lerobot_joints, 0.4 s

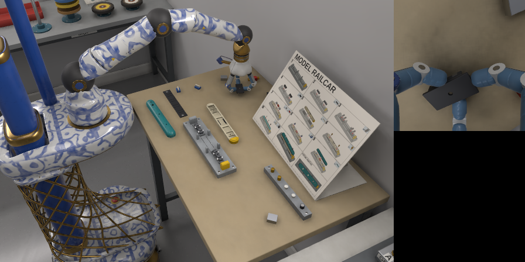R joints 7 58 2 58 2 64 -17, 671 -54 11, 1 5 -100, 98 18 2, 32, tips 0 -24 133, 21 12 132, -21 12 133. Torso joints 541. Base. Camera 9 -1176 950, 28 69 -67, 91 -41 -3
{"j1.pos": 7.1, "j2.pos": 57.6, "j3.pos": 1.8, "j4.pos": 58.3, "j5.pos": 1.5, "j6.pos": 63.6, "j7.pos": -16.9, "grip.pos": 23, "thumb_x.pos": 0.0, "thumb_y.pos": -24.3, "thumb_z.pos": 132.9, "index_x.pos": 20.7, "index_y.pos": 11.6, "index_z.pos": 132.0, "middle_x.pos": -20.9, "middle_y.pos": 12.3, "middle_z.pos": 132.9, "t1.pos": 541.1, "forward.pos": 0.0, "left.pos": 0.0, "turn_left.pos": 0.0}

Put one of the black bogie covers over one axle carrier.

{"j1.pos": 14.1, "j2.pos": 46.3, "j3.pos": 2.6, "j4.pos": 70.4, "j5.pos": 1.0, "j6.pos": 63.2, "j7.pos": -26.7, "grip.pos": 12, "thumb_x.pos": 0.0, "thumb_y.pos": -21.4, "thumb_z.pos": 131.7, "index_x.pos": 17.3, "index_y.pos": 10.2, "index_z.pos": 130.7, "middle_x.pos": -17.3, "middle_y.pos": 9.9, "middle_z.pos": 130.6, "t1.pos": 541.1, "forward.pos": 0.0, "left.pos": -0.1, "turn_left.pos": 0.0}
